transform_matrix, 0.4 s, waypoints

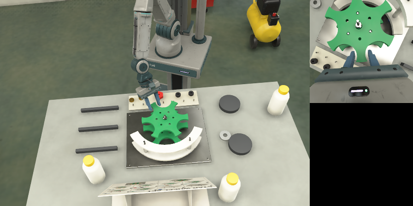R 509 76 106, 27 35 -90, 80 -60 0, 40. Base. Camera 1306 450 1259, -56 -26 -79, -34 94 -7
matrix: 0.540 0.799 0.266 0.509 0.717 -0.602 0.351 0.076 0.440 0.001 -0.898 0.106; gripper: 0.040
base: 0.000 0.000 0.000

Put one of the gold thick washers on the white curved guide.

matrix: 0.650 0.730 0.213 0.488 0.693 -0.684 0.230 0.028 0.313 -0.003 -0.950 0.111; gripper: 0.042
